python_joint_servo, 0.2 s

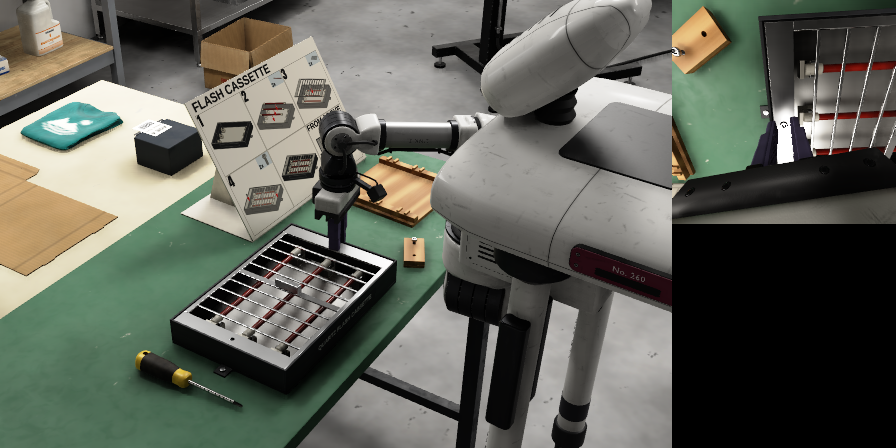R joints 83 98 -79 125 -78 94 30, 604 -128 63, 1 0 -100, -23 97 0, 18. Torso joints 575. Base. Camera -221 1034 1020, 49 -68 -54, -81 -58 0
arm.servo_j([1.451, 1.707, -1.377, 2.183, -1.353, 1.639, 0.518])
arm.gripper.move(0.018)
torso.move(0.575)
base.move(0.000, 0.000, 0.000)

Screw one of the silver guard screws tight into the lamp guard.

arm.servo_j([1.437, 1.674, -1.362, 2.176, -1.367, 1.680, 0.072])
